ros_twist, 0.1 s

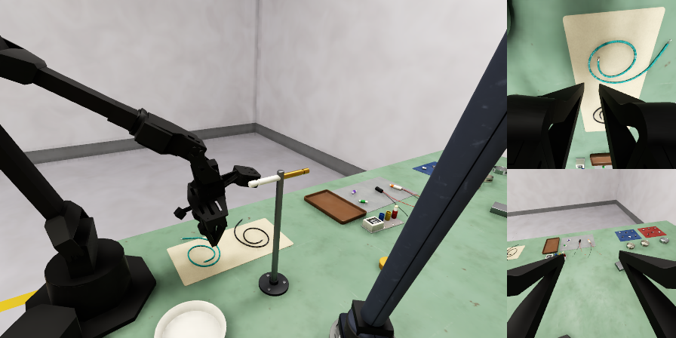R 266 -487 320, 78 48 -40, 52 -85 -1, 66. L 176 269 67, 10 -12 -99, 86 51 3, 18. Camera -309 131 439, 91 11 -39, 13 -99 2

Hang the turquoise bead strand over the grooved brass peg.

right_twist: {linear: {x: 0.000, y: 0.000, z: 0.000}, angular: {x: 0.00, y: 0.00, z: 0.00}}
right_gripper: {position: 0.066}
left_twist: {linear: {x: -0.003, y: -0.004, z: -0.018}, angular: {x: 0.05, y: -0.03, z: -0.19}}
left_gripper: {position: 0.018}
